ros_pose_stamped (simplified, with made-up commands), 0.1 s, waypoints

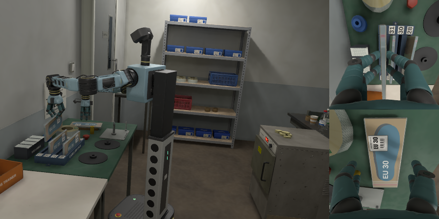R 529 17 917, -1 0 -100, 49 -87 -1, 112, tips 19 -66 131, 19 66 131, -19 66 131, -19 -66 131. L 422 422 1035, 2 -10 -100, -94 -34 1, 7, tips 19 10 131, 19 -13 131, -19 -13 131, -19 10 131. Base. Camera -783 1648 1533, 36 -90 -25, -92 -39 8
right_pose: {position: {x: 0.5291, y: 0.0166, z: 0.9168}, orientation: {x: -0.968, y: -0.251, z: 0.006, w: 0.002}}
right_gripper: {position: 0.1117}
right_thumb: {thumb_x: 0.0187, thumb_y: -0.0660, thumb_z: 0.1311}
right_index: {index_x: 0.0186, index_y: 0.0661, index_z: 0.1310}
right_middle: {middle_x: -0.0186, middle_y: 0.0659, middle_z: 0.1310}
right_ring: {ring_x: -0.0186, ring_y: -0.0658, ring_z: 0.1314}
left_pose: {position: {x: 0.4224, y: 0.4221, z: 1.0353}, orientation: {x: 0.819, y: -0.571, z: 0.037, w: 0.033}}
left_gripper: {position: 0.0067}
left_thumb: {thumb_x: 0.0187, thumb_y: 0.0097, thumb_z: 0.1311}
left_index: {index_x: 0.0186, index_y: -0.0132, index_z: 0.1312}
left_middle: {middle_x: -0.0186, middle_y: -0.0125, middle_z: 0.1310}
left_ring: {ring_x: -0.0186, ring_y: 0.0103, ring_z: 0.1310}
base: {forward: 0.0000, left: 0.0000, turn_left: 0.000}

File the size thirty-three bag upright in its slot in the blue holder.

right_pose: {position: {x: 0.5294, y: 0.0173, z: 0.9158}, orientation: {x: -0.968, y: -0.250, z: 0.001, w: 0.004}}
right_thumb: {thumb_x: 0.0187, thumb_y: -0.0652, thumb_z: 0.1315}
right_index: {index_x: 0.0186, index_y: 0.0651, index_z: 0.1315}
right_middle: {middle_x: -0.0186, middle_y: 0.0650, middle_z: 0.1315}
right_ring: {ring_x: -0.0186, ring_y: -0.0649, ring_z: 0.1317}
left_pose: {position: {x: 0.4214, y: 0.4365, z: 0.9920}, orientation: {x: 0.814, y: -0.577, z: 0.047, w: 0.034}}
left_gripper: {position: 0.0000}
left_thumb: {thumb_x: 0.0186, thumb_y: -0.0011, thumb_z: 0.1266}
left_index: {index_x: 0.0186, index_y: 0.0038, index_z: 0.1236}
left_middle: {middle_x: -0.0186, middle_y: 0.0042, middle_z: 0.1234}
left_ring: {ring_x: -0.0186, ring_y: -0.0051, ring_z: 0.1234}
base: {forward: -0.0002, left: 0.0000, turn_left: 0.000}
